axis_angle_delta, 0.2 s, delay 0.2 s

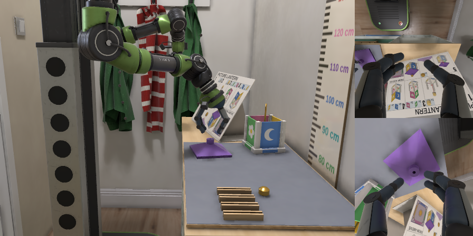R 398 -32 102, 2 14 -99, -94 34 3, 42, tips 0 -30 146, 12 29 147, -12 29 146. L 272 304 280, 1 0 -100, 9 100 0, 41, tips 0 30 145, 12 -28 147, -12 -28 146. Base. Camera 277 -1116 395, 0 97 -23, 100 1 1

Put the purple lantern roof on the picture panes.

right position: -0.1 0.0 -1.2; rotation: 0.63 -0.70 -0.32 0.1; gripper: 4.2; thumb: 0.0 0.0 0.0; index: 0.0 0.0 0.0; middle: 0.0 0.0 0.0
left position: 0.0 0.0 0.0; gripper: 4.1; thumb: 0.0 -0.1 0.0; index: 0.0 0.0 0.0; middle: 0.0 0.0 0.0
base: 0.0 0.0 0.0
